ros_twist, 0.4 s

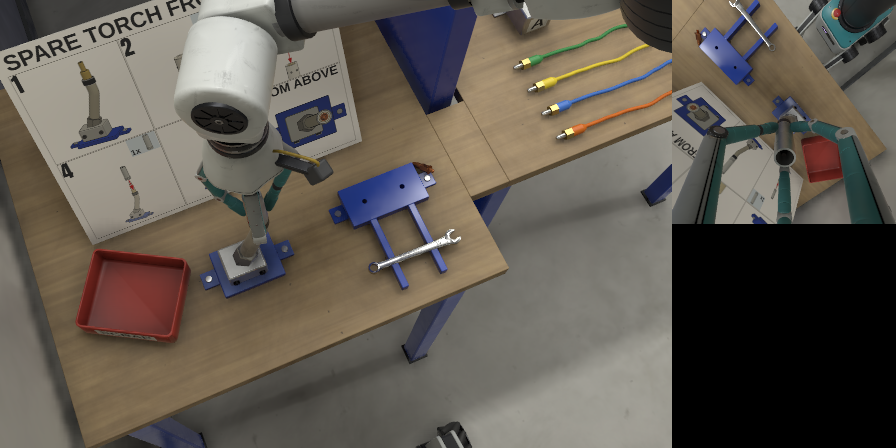R 526 89 168, 1 0 -100, -36 93 0, 18, tips 0 -15 199, 13 8 199, -13 9 199. Camera 183 125 980, 34 -14 -93, -35 -94 1

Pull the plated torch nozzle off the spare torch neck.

twist: {linear: {x: 0.001, y: -0.004, z: 0.024}, angular: {x: 0.00, y: 0.01, z: 0.07}}
gripper: {position: 0.044}
thumb: {thumb_x: 0.000, thumb_y: 0.009, thumb_z: -0.005}
index: {index_x: -0.014, index_y: -0.008, index_z: -0.013}
middle: {middle_x: 0.015, middle_y: -0.012, middle_z: -0.013}
